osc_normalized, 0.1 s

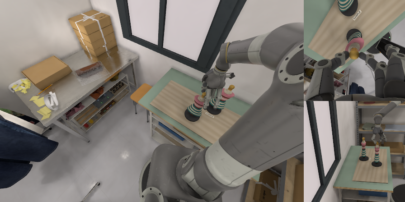R 505 -69 300, 0 0 -100, -97 -26 0, 27, tips 0 -27 176, 30 96 176, 0 23 178, -30 95 176. Base. Camera 10 170 868, 55 11 -83, 19 -98 0

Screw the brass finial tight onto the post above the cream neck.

[0.001, 0.002, 0.000, 0.001, 0.000, -0.205, 0.85, 0.000, 0.000, 0.000, 0.000, 0.000, 0.000, 0.000, 0.000, 0.000, 0.000, 0.000, 0.000, 0.000, 0.000, 0.000]
